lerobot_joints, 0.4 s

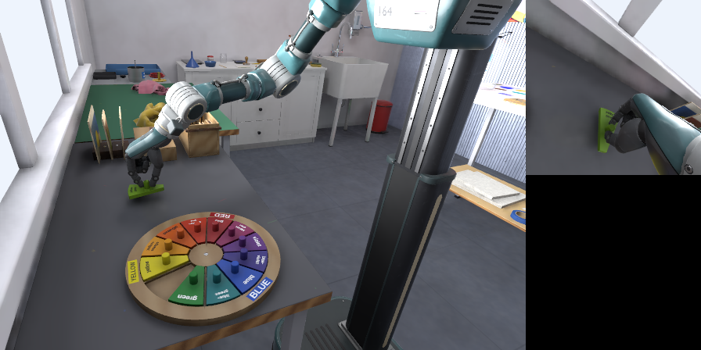R joints 10 37 -26 94 11 -59 46, 530 -262 45, 1 0 -100, 96 -26 0, 2, tips 15 34 124, 16 59 125, 6 44 73, -10 41 65, -21 39 58. Torso joints 842. Base. Camera 573 451 425, -40 -79 -46, -90 42 6
{"j1.pos": 9.8, "j2.pos": 36.6, "j3.pos": -25.9, "j4.pos": 94.3, "j5.pos": 11.2, "j6.pos": -59.2, "j7.pos": 46.3, "grip.pos": 2, "thumb_x.pos": 15.1, "thumb_y.pos": 34.4, "thumb_z.pos": 124.1, "index_x.pos": 15.9, "index_y.pos": 59.2, "index_z.pos": 125.2, "middle_x.pos": 5.9, "middle_y.pos": 44.0, "middle_z.pos": 72.7, "ring_x.pos": -9.7, "ring_y.pos": 40.7, "ring_z.pos": 64.8, "little_x.pos": -21.2, "little_y.pos": 39.0, "little_z.pos": 58.3, "t1.pos": 842.3, "forward.pos": 0.0, "left.pos": 0.0, "turn_left.pos": 0.0}

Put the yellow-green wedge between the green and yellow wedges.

{"j1.pos": 12.5, "j2.pos": 35.6, "j3.pos": -29.3, "j4.pos": 101.0, "j5.pos": 12.2, "j6.pos": -65.1, "j7.pos": 44.0, "grip.pos": 0, "thumb_x.pos": 16.2, "thumb_y.pos": 41.9, "thumb_z.pos": 121.7, "index_x.pos": 17.5, "index_y.pos": 51.9, "index_z.pos": 122.8, "middle_x.pos": 5.9, "middle_y.pos": 43.9, "middle_z.pos": 68.8, "ring_x.pos": -9.7, "ring_y.pos": 40.6, "ring_z.pos": 60.8, "little_x.pos": -20.1, "little_y.pos": 40.0, "little_z.pos": 54.0, "t1.pos": 842.5, "forward.pos": -0.1, "left.pos": -0.1, "turn_left.pos": 0.0}
